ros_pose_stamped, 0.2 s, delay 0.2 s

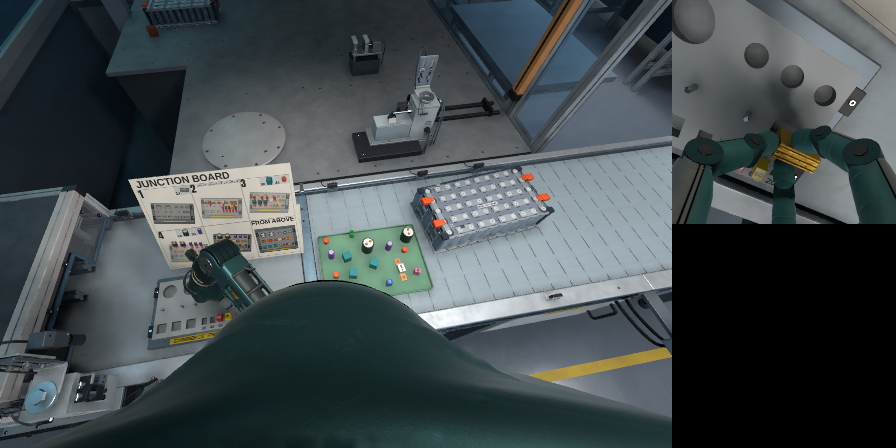R 334 284 73, -1 -1 -100, 9 -100 1, 14, tips 0 -14 151, 14 8 152, -14 8 152. Base. Camera 96 -4 843, 50 -4 -87, -8 -100 0
pose: {position: {x: 0.3338, y: 0.2837, z: 0.0728}, orientation: {x: 0.999, y: 0.044, z: -0.003, w: 0.005}}
gripper: {position: 0.0143}
thumb: {thumb_x: 0.0000, thumb_y: -0.0141, thumb_z: 0.1512}
index: {index_x: 0.0137, index_y: 0.0079, index_z: 0.1519}
middle: {middle_x: -0.0143, middle_y: 0.0082, middle_z: 0.1520}
base: {forward: 0.0000, left: 0.0000, turn_left: 0.000}

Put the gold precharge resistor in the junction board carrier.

pose: {position: {x: 0.3330, y: 0.2851, z: 0.0652}, orientation: {x: 0.999, y: 0.044, z: -0.003, w: 0.002}}
gripper: {position: 0.0001}
thumb: {thumb_x: 0.0000, thumb_y: -0.0106, thumb_z: 0.1497}
index: {index_x: 0.0057, index_y: 0.0059, index_z: 0.1478}
middle: {middle_x: -0.0053, middle_y: 0.0043, middle_z: 0.1470}
